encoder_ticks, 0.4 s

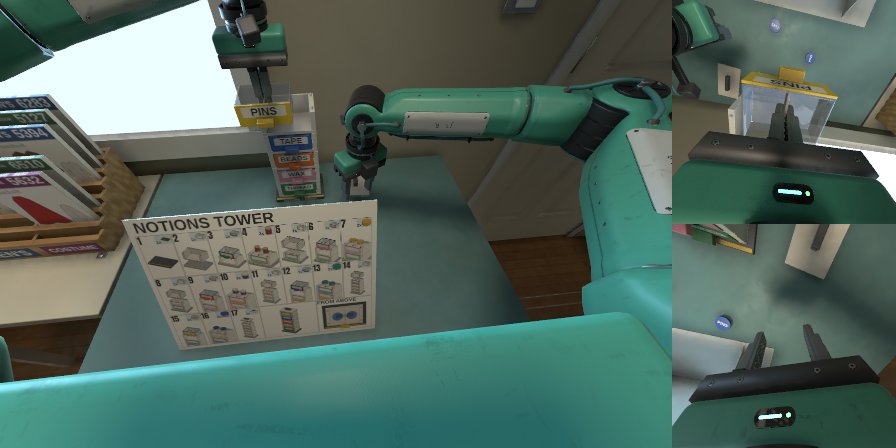R joints 92 33 -97 105 -90 84 47, 556 -107 129, 1 0 -100, 42 -91 0, 56. L joints 109 24 -92 84 107 -97 61, 623 80 327, 0 -1 -100, 0 100 -1, 2. Torso joints 556. Base. Head -6 54. Camera 128 -8 587, 58 -6 -81, -11 -99 0
3100,2424,944,3244,1019,2998,2586,56,3286,2318,1001,3004,3262,945,2746,2,556,0,0,2048,1979,2663

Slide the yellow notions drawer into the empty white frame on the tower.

3099,2424,943,3245,1018,2997,2593,56,3280,2210,994,2785,3245,925,2635,0,556,0,0,2048,1980,2663
